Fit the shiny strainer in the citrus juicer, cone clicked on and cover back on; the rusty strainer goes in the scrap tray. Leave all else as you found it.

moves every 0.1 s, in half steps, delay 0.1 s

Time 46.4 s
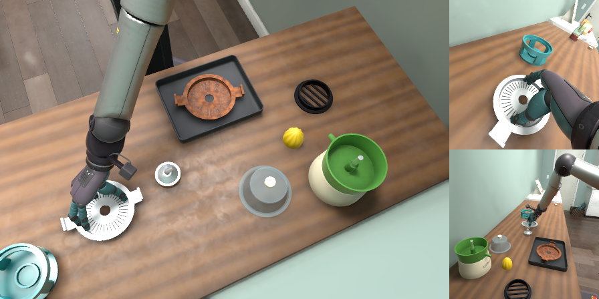C568 R435709295517595474423496436091t515496625i523602625m507602626r490540566l479539560e479593373

R498496502t499479492i501513495m499515497
R498488502t499478492
R498478502t501476491i501514494m498516496
R498472502t497476491
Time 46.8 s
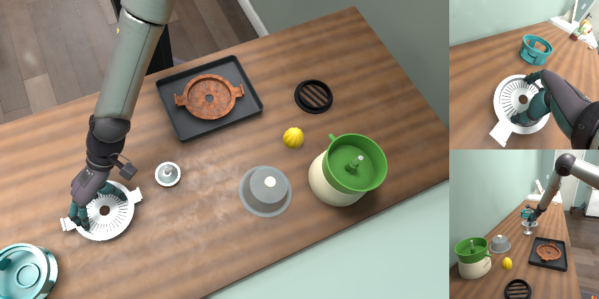C568 R435708295517595474423496436091t514497625i523602625m507603626r490540566l479539560e479593373

Rt502475490i501508496m499517496
R500486502t499477490i500496501m499520495
Rt499478490i500494502m500522495
Rt500478490m500524494
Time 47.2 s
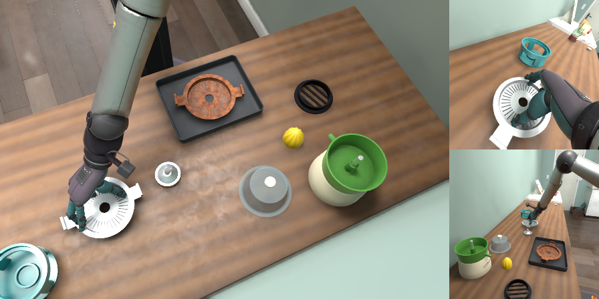C568 R435705295517595474423496436096t511492624i524607624m505599626r490540566l479539560e478590374

Rt506477490m500526494
Ri500503499m500527493
Rt506476489m500528492
Rt504475489m500529492
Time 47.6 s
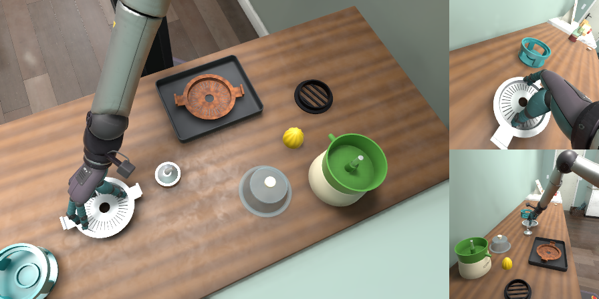C568 R435705295517595474423496436094t512492624i524603625m506599627r490540566l479539560e478590374

R500484502t504474488m500530491
R502456502t503473487m500531490
R511424505t503472486m500531489
R529394506t503471487m500533489
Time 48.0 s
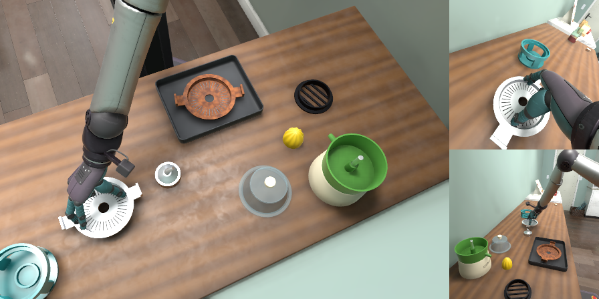C568 R435702295517595474423496436094t512493624i523604625m506600627r490540566l479539560e478588375

R557388511t504472487m500534488
R589398516500498500500m500535487
R616420522m500535487
R636444524502496500500m499535487
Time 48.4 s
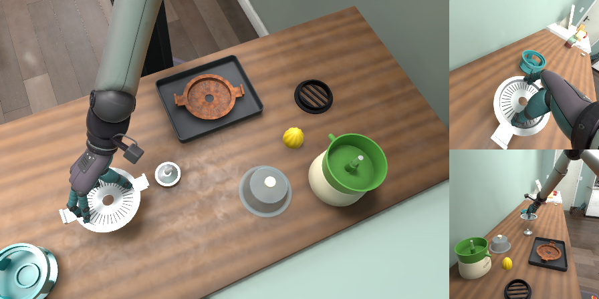C568 R444686297517595474423496436094t512494625i523604625m507602626r490540566l479539560e481576383

R644458526m499536486
R646466526500496500500
R648470527t505470486e581502571
R648472527t505469486m499536486e572504571
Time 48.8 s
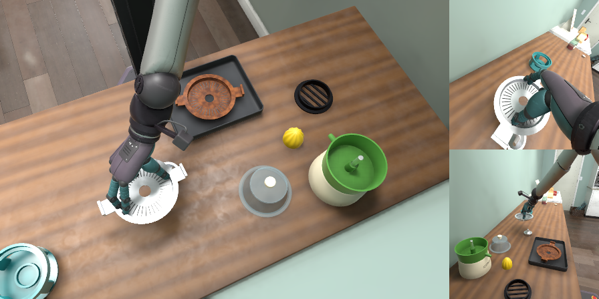C568 R467679300517595475424496435094t512495625i523604625m507602626r490540566l479539560e496573395

R648472525500498500500e566506570
R646470524500496500500t505468485e563510569
R648470525t506467485
R648470527
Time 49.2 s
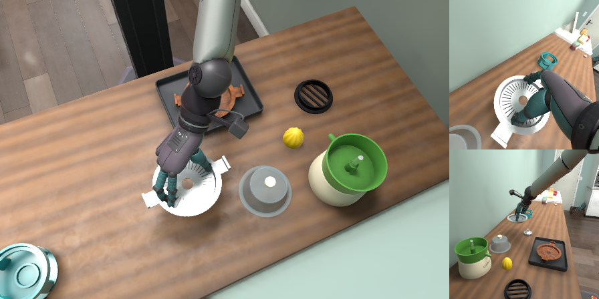C568 R490675304518595475425496434093t513496625i523604625m507603626r490540566l479539560e507574406

R648472527t506467485
R648470527500496500500
R646470526t505466484
R646470526t505466484m498535486
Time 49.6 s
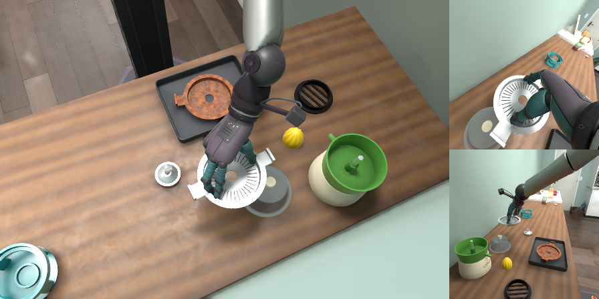C568 R514671308518595475426496433093t515496625i523604625m507603626r490540566l479539560e515576416

R646470526500496498500
R646470524t506465484
R648470525
R646472526500496500500t506465483
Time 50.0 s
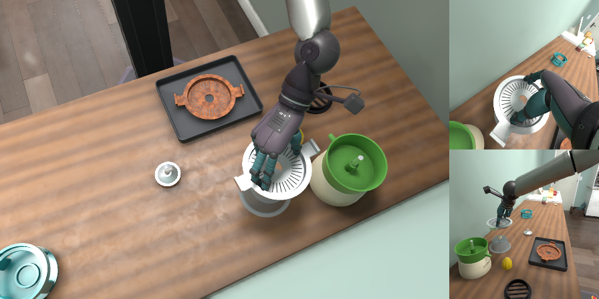C568 R537666311519595475427496432093t516496625i523604625m506603626r490540566l479539560e520580421

R648470527t505464483
R646470526
R646472526500496500500
R646476526t505464482
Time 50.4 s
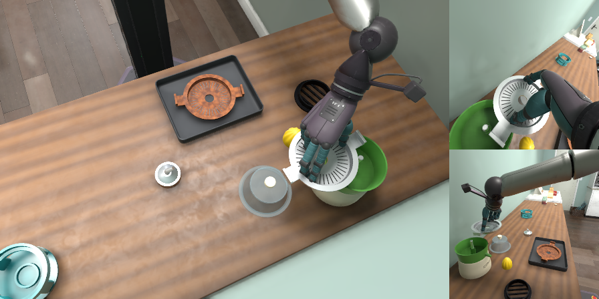C568 R560662315519595475428496431093t516496625i523604625m506603626r490540566l479539560e524587422

R626492522
R590518518500498498500t505464482
R553534512t505463482
R523532507t505463481
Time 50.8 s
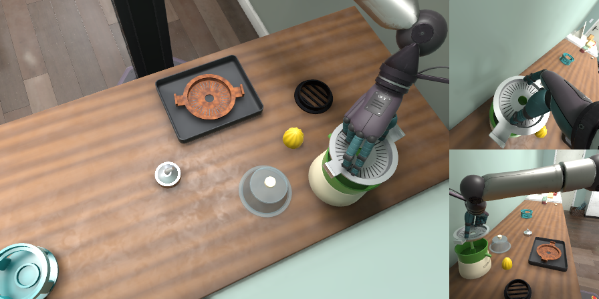C568 R578661317519595475429496430093t516495625i523604625m506602626r490540566l479539560e525600415

R507518504
Rt505462480
hold
R498500502
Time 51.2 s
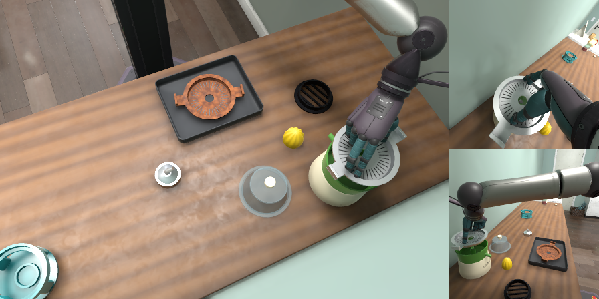C568 R582665318519595476429496430094t515495625i523604625m506602626r490540566l479539560e526605413

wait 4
Rt506462480
hold
R493496503
hold
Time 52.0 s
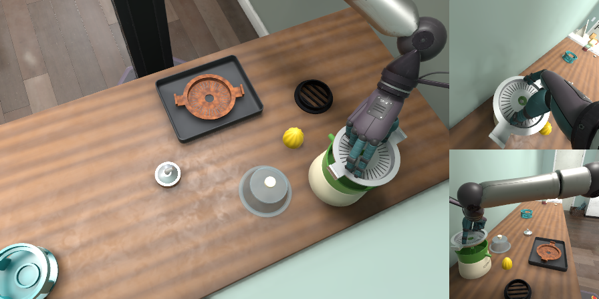C568 R582666318520595476429497429094t516495625i523604625m506602626r490540566l479539560e526605413

Rt506462480
hold
R496496501
hold
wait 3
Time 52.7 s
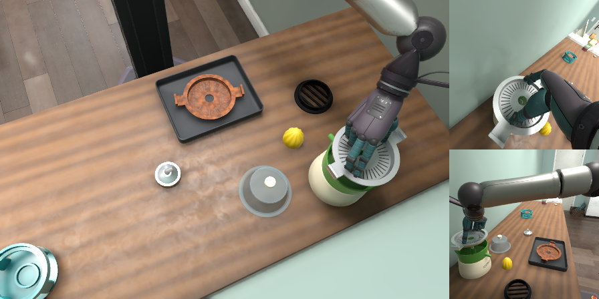C568 R581665318519595476429496429094t516495625i523604625m506602626r490540566l479539560e526605414

Rt505462480
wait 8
Rt504463480
hold
hold
Rt504463480
Rt503463480
hold
Rt503463480
Rt503463480
R496500501m498536486
R496516501
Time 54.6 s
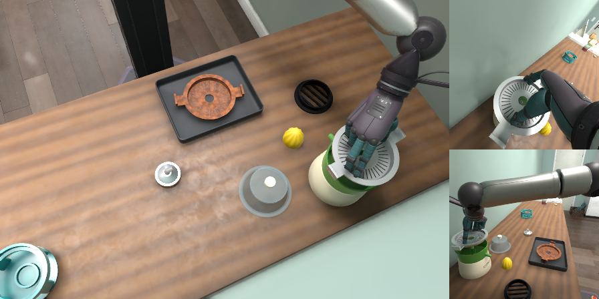C568 R581665318520595476429496429094t514495625i523604625m506602626r490540566l479539560e526605413

R496536501498500498500t503464481
R496550501
R496552501
R496546501
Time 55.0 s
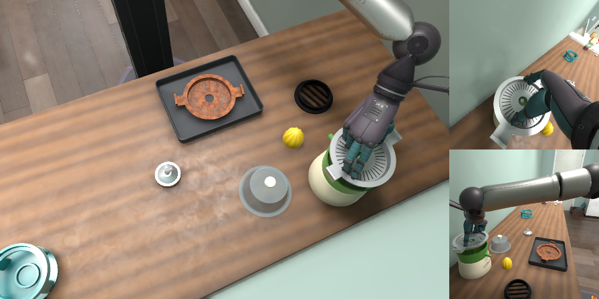C568 R581670318520595475429497429094t513494625i523604625m506601626r490540566l479539560e526607414

R496538501
R496526501
hold
Rm499537487
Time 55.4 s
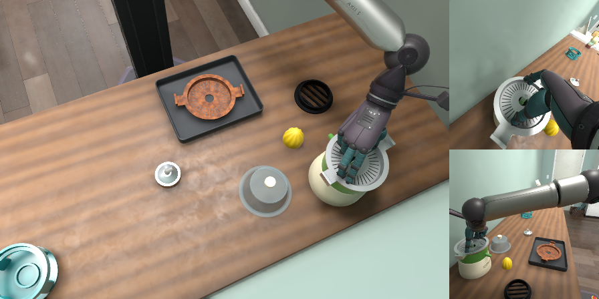C568 R581676318520595475429497429094t513494625i523604625m506601626r490540566l479539560e527610413

Rt504465482
hold
Rt504465482m499537486
hold
Rt502492497i500492501m500507498
Rt502505499i500488500m500493499
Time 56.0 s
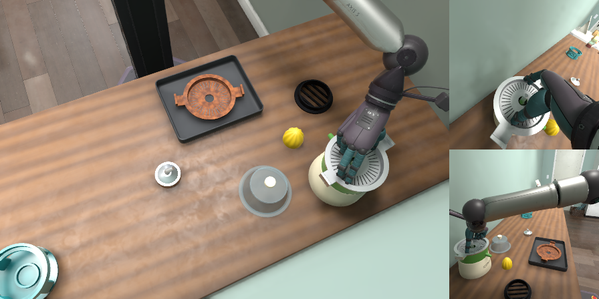C568 R581677318521595475429497429093t514495625i523604625m506602626r490540566l479539560e526610413

R498498502t501508500i500490500m500491500
Ri500495498m500490500
Rt500502499m500495500
R496492501m500499500
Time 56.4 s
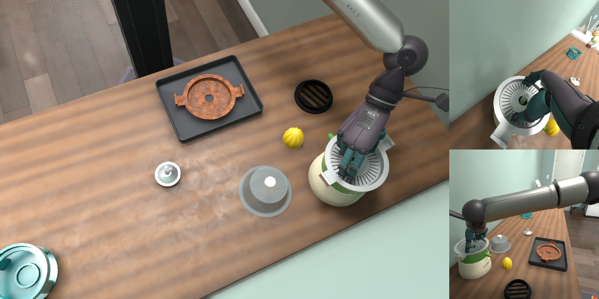C568 R581677318520595475429497429075t515502625i523591625m506592625r490540566l479539560e526611413

R496490501t501515500i500492500m500493499r500500498l500500498
R496486501t500504500i500498500m500498500r499500500l501500500
R496486501t500499500i500501500r500500501
Rm500503500r500500501l500500501
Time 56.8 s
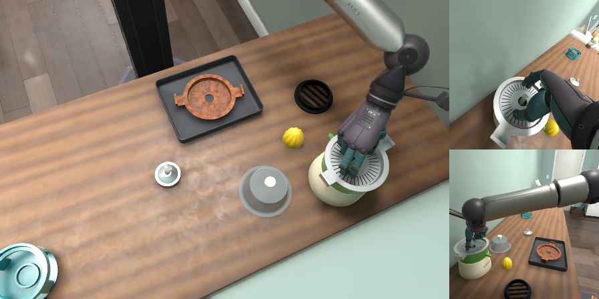C568 R581676318520595475429497429064t516509625i523587625m506588625r490540565l479539559e526610413

hold
hold
hold
R490474510
R480454518500498498500t500504500i500496500m500496500
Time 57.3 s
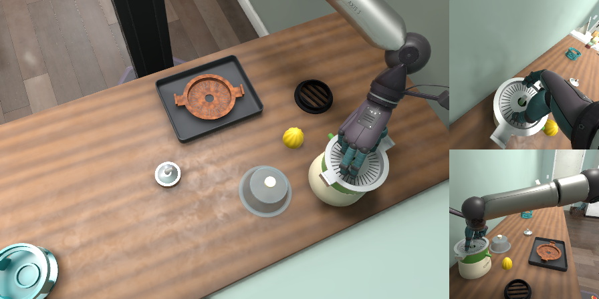C568 R581675318520595475429497429072t515504625i523590625m506591625r490540566l479539560e526609413

R461454536500492498500t500508500r500500499l500500499
R443474555500484498500t500503500r499500500l501500500
R427498570502480498500t500509500i500495500m500495500r500500499l500500499
R412514585502476498500t500498500i501500500m500499500r500500501l500500501
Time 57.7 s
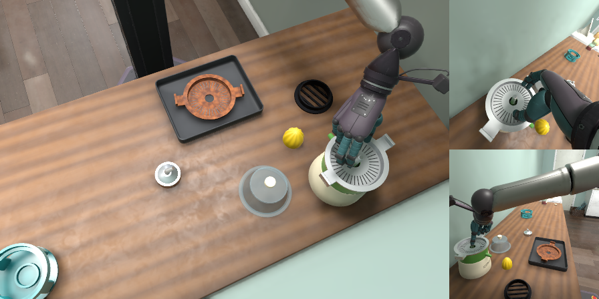C568 R576670323522595476433498426063t515509625i523586625m506587625r490540566l479539559e527598422

R399528594504472499500
R394544598504468499500i500502500
R402566593504470501500
R420592576502480500500
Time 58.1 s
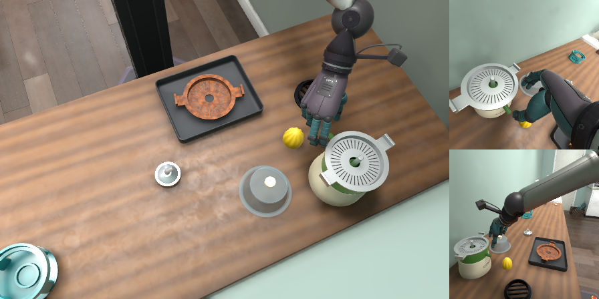C568 R562674337527595482445500417064t515508625i524586625m506586625r490540566l478539560e525582437

R443608555
R464604533
R480584516
R488552508
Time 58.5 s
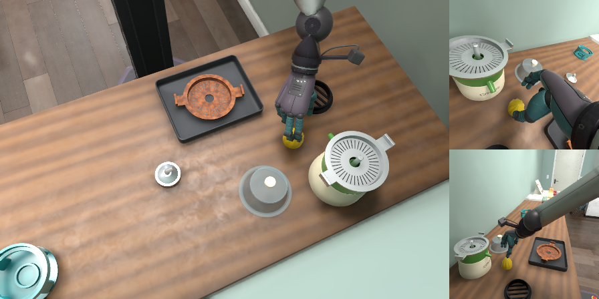C568 R554690346528595484451500413064t515507625i524586625m506586625r490540566l478539560e527584443

R493528503
hold
hold
hold
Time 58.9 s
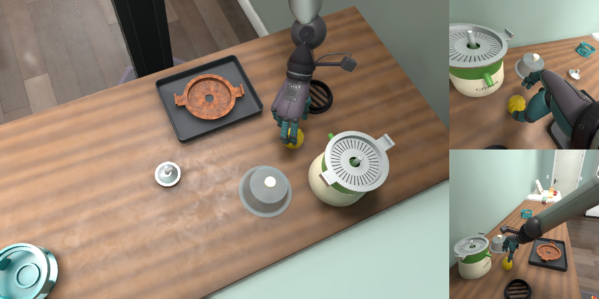C568 R553695346528595484450500413064t515507625i524586625m506586625r490540566l478539560e529589443

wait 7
R498498500
hold
hold
hold
R498518502
R500536502
R500556502
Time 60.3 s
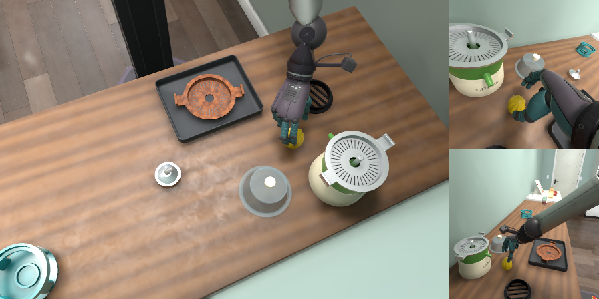C568 R553695346527595484450500413064t515507625i524586625m506586625r490540566l478539560e529589443

R500564502t500505500i500495500m500495500
R498562502
R498552502t500505500i500495500m500495500
R498534502t500504500i500495500m500495500
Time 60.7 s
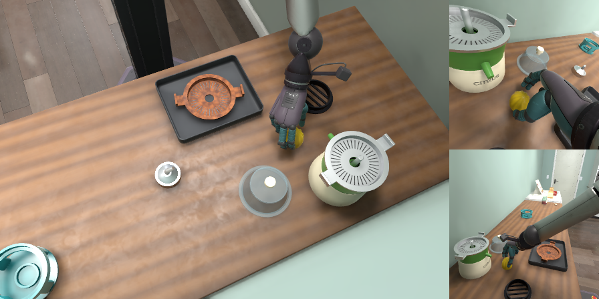C568 R553703346527595484450500413059t515509625i523583625m506583625r490540566l478539560e532597442

Rt500504500i500495500m500495500
Rt500504500i500495500m500495500
Rt499499500i500495500m500501500
Rt500507499i500497499m500497499r500500499l501500499
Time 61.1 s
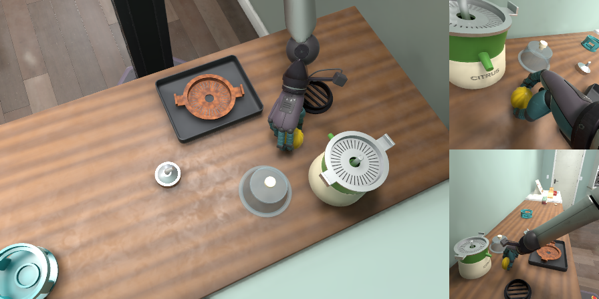C568 R553709346528595484450500413049t516513625i524577625m506578625r490540566l478539560e533600442

Rt501522496i499491498m500491497r500500497l501500497
Rt503536491i498485497m499484496
Rt503537490i498483497m499483496r500500497l501500497
Rt503537489i498481496m499481495r500500497l501500497
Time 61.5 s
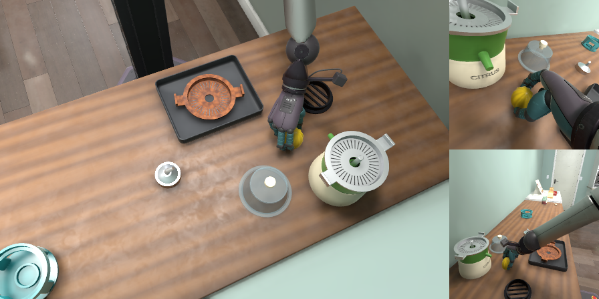C568 R553709346527595484450500413046t515516624i524576625m506577624r490540564l479539558e533601442

Rr500500497
Ri498481496r500500497l500500498
Rr500500497l500500498
hold
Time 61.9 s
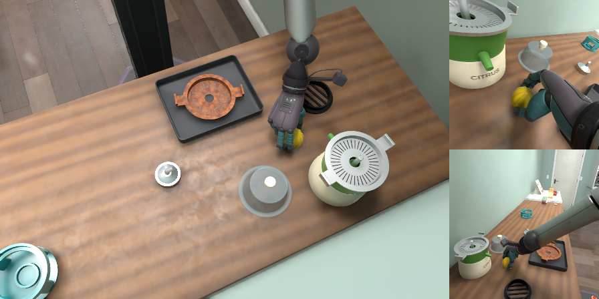C568 R553709346527595484450500413045t516516624i524576625m505577625r490540561l479539555e533601442

Rr500501497l500501498
hold
hold
R498468500
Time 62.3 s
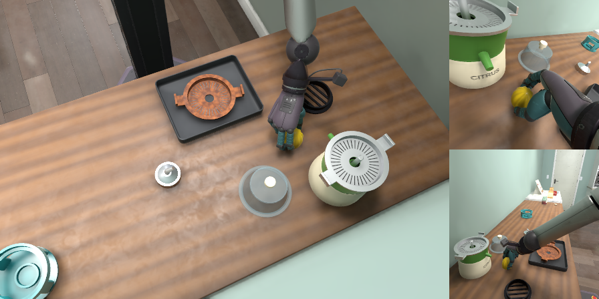C568 R553709346527595484450500413045t516516624i524576625m505577625r490541557l479540552e533601442

R498436500r499501499l500501499
R498392500
R500366500
R503350495t502536489r500502499l500501500e454388504
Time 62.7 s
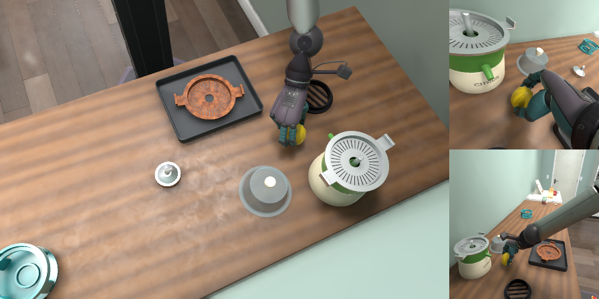C568 R553699346528595484450500413045t516517624i524576625m505577625r490541556l478541551e531595442

R511348486
R530360466
R551376446
R572402424
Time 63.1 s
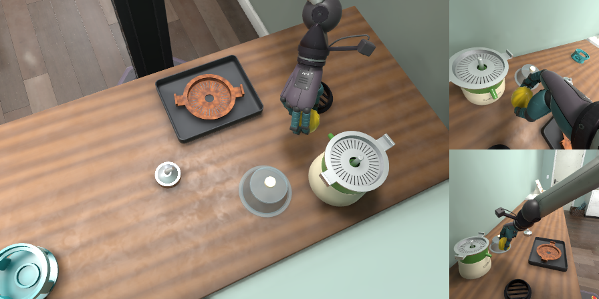C568 R556677343528595484450500413045t515517624i524576625m505577625r490543556l478542551e524578443

R588428409
R596448398
R599466397
R580488415
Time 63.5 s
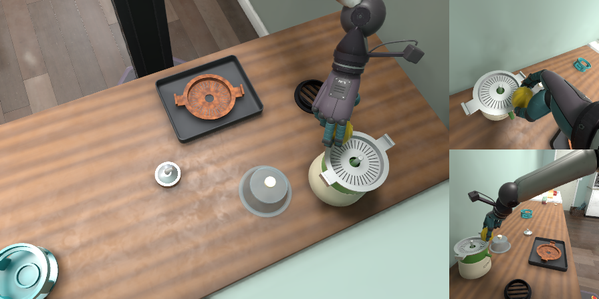C568 R568666331527595484450500413045t515517624i524576625m505577625r490543556l478542551e523579432

R559506439
R532512466
R516510483
R506504493
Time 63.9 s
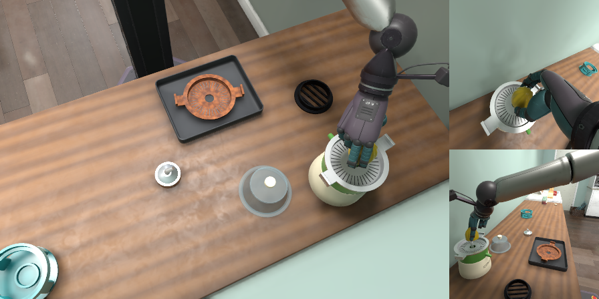C568 R579666319527595484450500413045t515517624i524576625m505577625r490543556l478542551e524590420

hold
hold
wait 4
R498506502
R500516502
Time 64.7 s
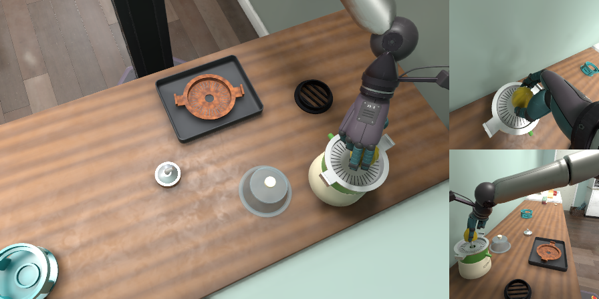C568 R580667318527595484450500413045t515517624i524576625m505577625r490543556l478542551e524592418

R500524502
R500526502
hold
R498508502
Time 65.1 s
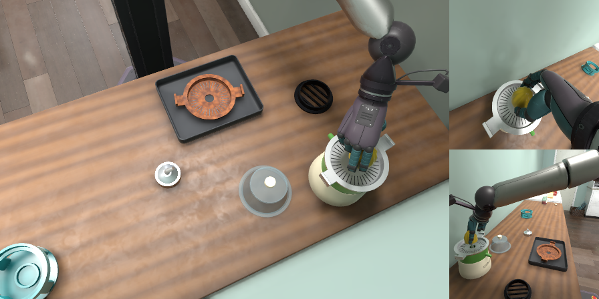C568 R580669319527595484450500413045t515517624i524576625m505577625r490543556l478542551e525594418

hold
hold
hold
R496512501
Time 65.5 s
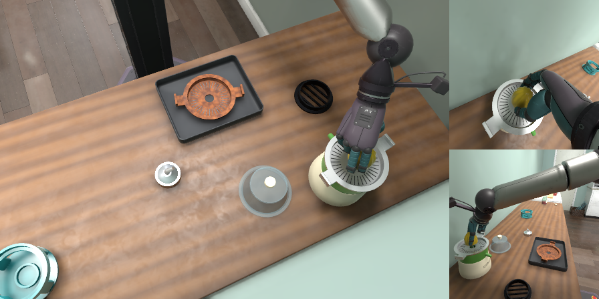C568 R581671319527595484450500413045t515517624i524576625m505577625r490543556l478542551e525595418

R496524501
R496532501t504536489i498480496m501480494
R498530502
R498526502
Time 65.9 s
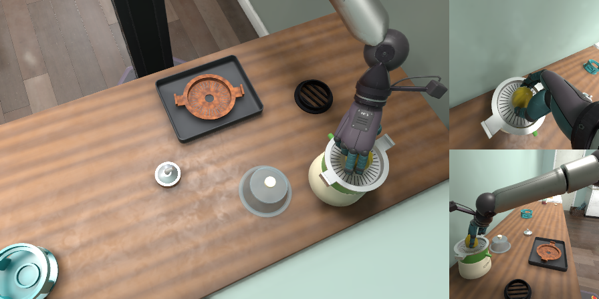C568 R580675319527595484450500413045t515516624i524576625m506577625r490543556l478542551e525596418

R498524502
R498528502
R498534502
R498534502
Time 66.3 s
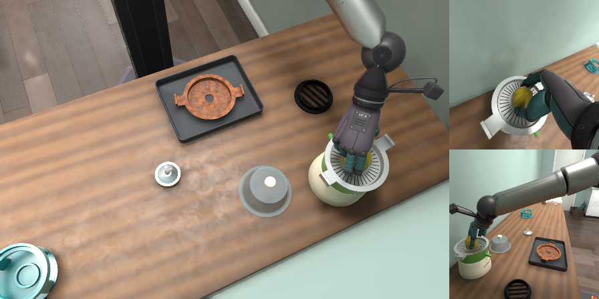C568 R581676318528595483450499413045t515516624i524575625m507576625r490543556l478542551e526598418

Rt503537489i498482496m499482495
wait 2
R498520502
R498508502
R498498502
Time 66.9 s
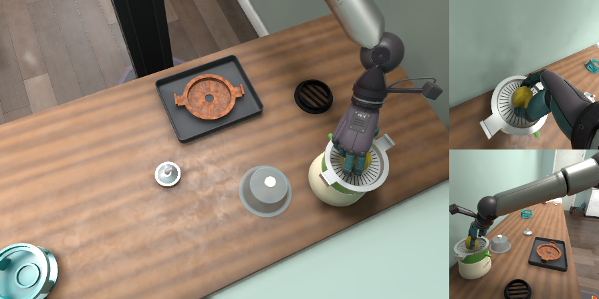C568 R580677319528594483450499413045t515516624i524575625m507576625r490543556l478542551e526598417

R498490502
R498488502
hold
R498490502
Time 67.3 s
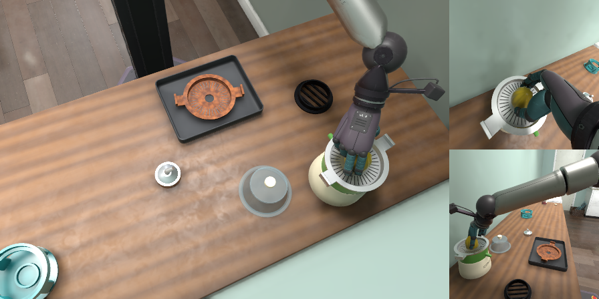C568 R580676319527595484450500413045t515516624i524575625m506576625r490543556l478542551e526597418

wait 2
Rt502520496i499491498m500490497
R498490502t501500500i500500501m500499500
Rt500498500i500502500m500502500
R498490502t500496500i500504500m500504500
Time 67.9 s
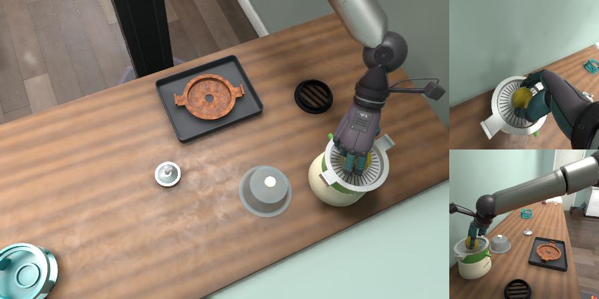C568 R581676318527595484450500413048t515514624i524576626m506578626r490543556l478542551e526597418

R496492501t500490499i500510499m500510499r500499502l500499501
R496494501t500491500m500511500r500496503l501498505
R496490501t500496500m500505500r500499505l500499503
R496488501r500499503l501499505
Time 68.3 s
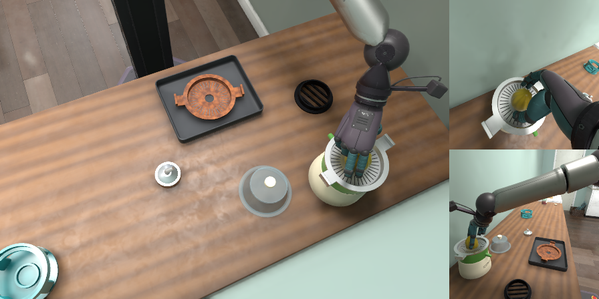C568 R581674318528595484450500413066t515506624i524585625m506588625r490540558l478540554e525596418

Rm500498500r500501505l501499504
Ri499500500
Rt501501500m500499500r500501503l500499502
R498498502r500500502
